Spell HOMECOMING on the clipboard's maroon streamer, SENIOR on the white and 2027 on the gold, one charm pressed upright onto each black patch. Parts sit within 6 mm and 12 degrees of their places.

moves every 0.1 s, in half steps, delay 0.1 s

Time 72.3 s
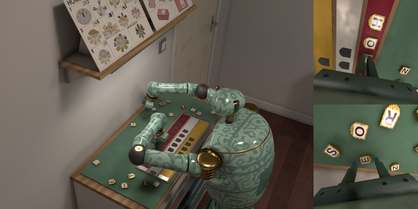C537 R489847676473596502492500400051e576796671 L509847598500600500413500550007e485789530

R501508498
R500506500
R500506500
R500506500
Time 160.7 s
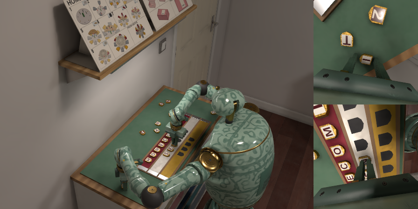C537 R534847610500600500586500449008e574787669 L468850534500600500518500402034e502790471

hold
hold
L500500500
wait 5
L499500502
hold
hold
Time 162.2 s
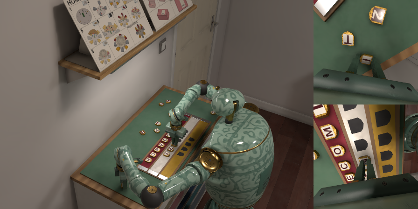C537 R534845610500600500586500449022e575786670 L467846535500600500517500402034e502789471

R552468558504548495530 L551464556498542499500e480472528
R572480586505568494500e574458558 L570480580498562499500e471468546
R582494597506578492500 L580494592500570500500e466468557
R588500603507584490500 L585500596500574500500e463476573
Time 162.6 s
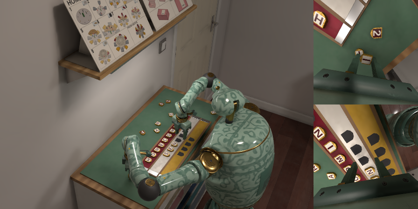C537 R548840625504600503556500417052e589777681 L480841550500600499478499402034e497783480

R590498603505586489500 L585500596501574498500e462476584
R590498603503586488500 L586500597501574498500
R589498601502584487500 L585500599501574498500
R589500601499584488500 L585500599501576498500
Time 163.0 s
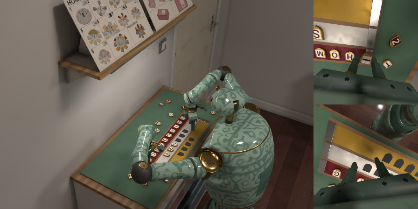C537 R566840647513599499498500400052e615773691 L498841570499600499431498428034e489778500

R590500603499584488500 L585500599503576499500
R590500603497586488500 L584500598503574499500
R590498603496586489500 L585500599501574498500
R590500603494586490500 L587500600501576498500
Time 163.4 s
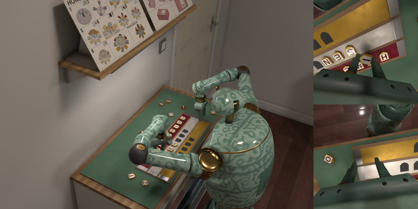C537 R584840668516598487440499420052e645778694 L515841591499600499403499474034e487777526

R587502600494582490500 L585500599501574498500
R577508588495572493500 L585500599503576499500
R562514570496558494500 L582500597503574499500
R538516541497534496500 L573502584503564499500
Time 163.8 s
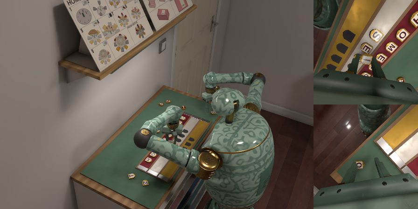C537 R599842686510596475408499460052e665788690 L533841611499600499404499527034e493779552

R515512516 L560504569501552498500e537530580
R503506504501502498500 L534508541503530499500
R500502500 L510510516
L499506502
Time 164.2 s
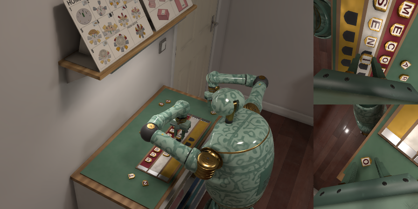C537 R601844688510596474406500465052e667789689 L541843620499600500413499550034e498784563

hold
hold
L500516500
L498530499
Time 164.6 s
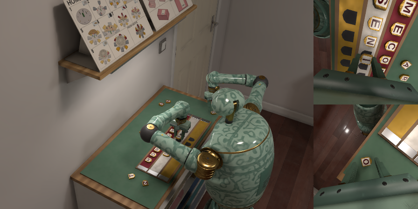C537 R601844688510596474406500465052e667789689 L541844620499600500413499550034e498785563

L498530499
L498518499500500500510
R501498498 L501506498500500500509
hold
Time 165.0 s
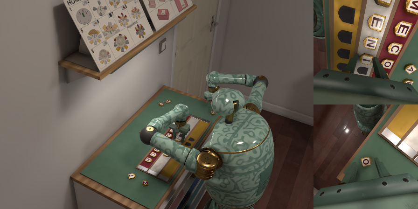C537 R601844688510596474406500465052e667789689 L540849620499600500413499549043e497788563

hold
hold
L500488500
L500478500
L501482498
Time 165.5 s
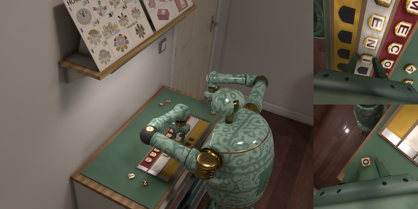C537 R601844688510596474406500465052e667789689 L540847620499600500413499549043e497786563

hold
hold
hold
L500498500500500500466
hold
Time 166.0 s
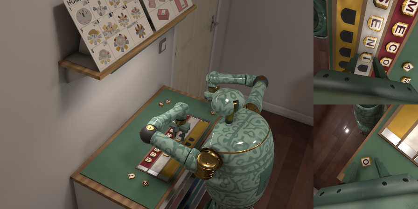C537 R601844688510596474406500465052e667789689 L540846620499600500413499549038e497786563

hold
hold
L501502498
L501508498
L501512498
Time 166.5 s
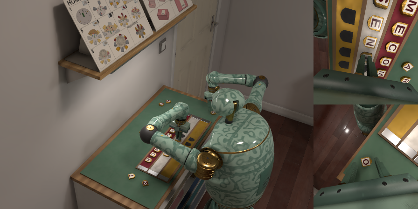C537 R601844688510596474406500465052e667789689 L540846620499600500413499549008e497786563

L500512500
L500512500
hold
hold
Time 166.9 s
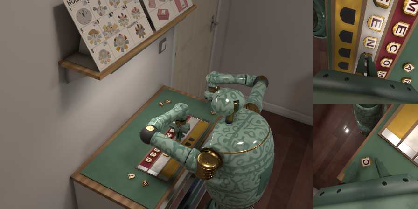C537 R601844688510596474406500465052e667789689 L540847620500600501413499549007e497787563

R497514501
R497526501
R499528502
R500522500
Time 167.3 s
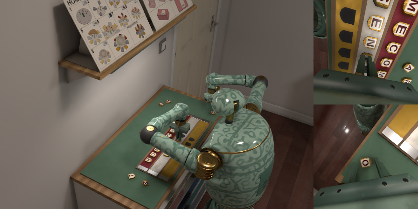C537 R601848688510596474406500465052e667790690 L540847620500600500413500549007e497787563

R500512500
hold
hold
R500500500500498500460
R500500500500498500460
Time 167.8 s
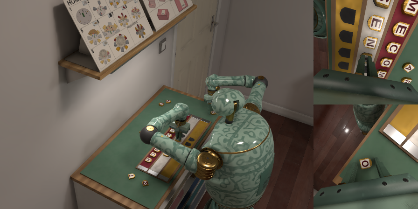C537 R601849688510596474406500465052e666790690 L540847620500600500413499549007e497787563

R500498500500500500460
R500498500500502500490
R500500500500500500490
R500500500500500500490
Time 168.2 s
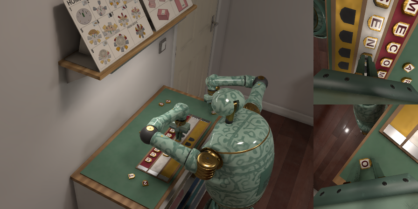C537 R601849688510596474406500465034e667790690 L540847620500600500413499549007e497787563

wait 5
R499500502
hold
R497500501
hold
hold
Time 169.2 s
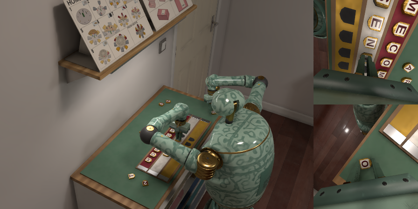C537 R601849688510596474406500465034e666790690 L540847620500600500413499549007e497787563

hold
R500478500 L500494500
R497456496500494500500 L494474499500500500538
R476452475500472500500 L462456495
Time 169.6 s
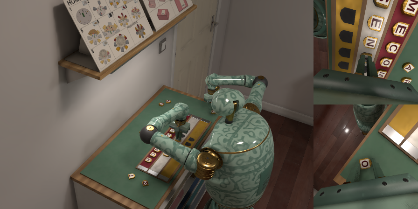C537 R601845688510596474407500464034e666789690 L540845621500600500413500550018e497785562

R454464449500444500500 L423452489
R430482429500422500500 L389470486
R422494418498410499500 L371488487e469518441
R420500413498404499500 L367498487
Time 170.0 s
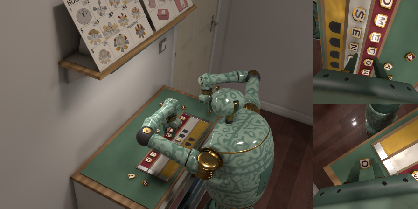C537 R588840675522596483437501423034e647780694 L519838618500600501413500550045e492784551

R418500412499402502500 L369500486
R417500413499404502500 L384500486
R417500413497404501500 L408500489
R417500413497404501500e361502466 L447500494
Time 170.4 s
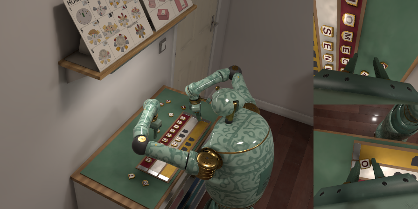C537 R571840657528596501502500400034e617774692 L495838615500600500413500550045e488788543

R419500414499404502500e370512457
R419500414499404502500 L500498500
R420502413497404501500
R428504423499416502500
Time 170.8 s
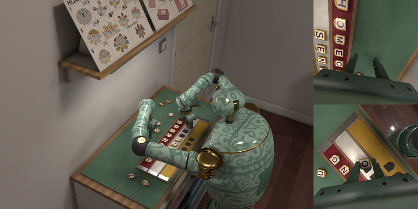C537 R554840639522596518566499425034e591777682 L492838615500600500413500550045e488788543

R443506439499432502500
R466506468499462502500
R487508489499486502500
R497506501
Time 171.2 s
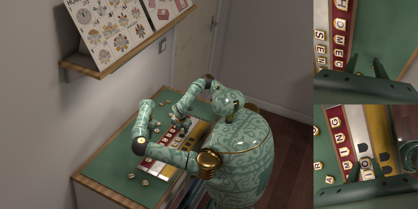C537 R546842631514596524586500449034e581780675 L493838615500600500413499550045e488788543

R502504501
hold
hold
R502514501
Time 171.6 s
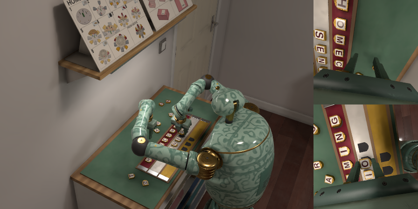C537 R546842631514596524586500449034e581781675 L493838615500600501413499550045e488788543

R504528502e499530506
R504528500
R503518499500500500510
R501508498500500500509
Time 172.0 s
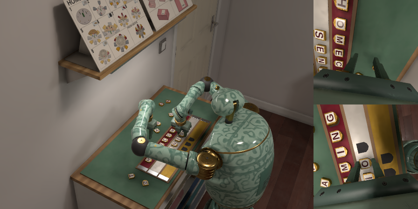C537 R547847631514596524586500449044e581785676 L493838615500600500413500549045e488788543

hold
hold
R500496500
R502486501
R503478499
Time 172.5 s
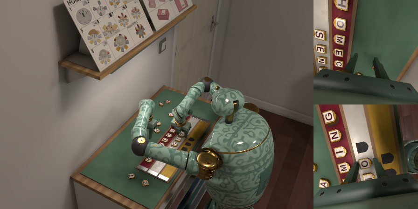C537 R547848631514596524586500449043e581785676 L493838615500600500413499549045e488788543

R503482499
hold
hold
hold
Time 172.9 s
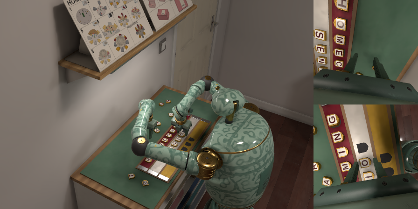C537 R547845631514596524586500449043e581783676 L493838615500600500413500549045e488788543

R501500498500500500466
hold
hold
hold
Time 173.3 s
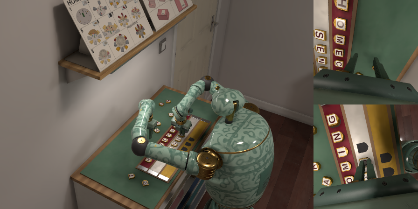C537 R547845631514596524586500449008e581783676 L493838615500600500413499550045e488788543

R500502500
R500508500
R500512500
R500510500
R500510500
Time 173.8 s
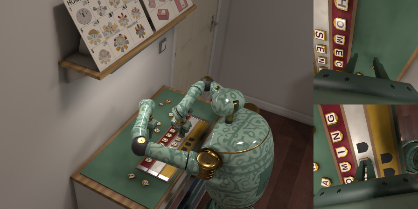C537 R547846631514596524586500449008e581784676 L493838615500600501413499550045e488788543

hold
hold
R502492501
R499476506500498500540
R493468537496494503540
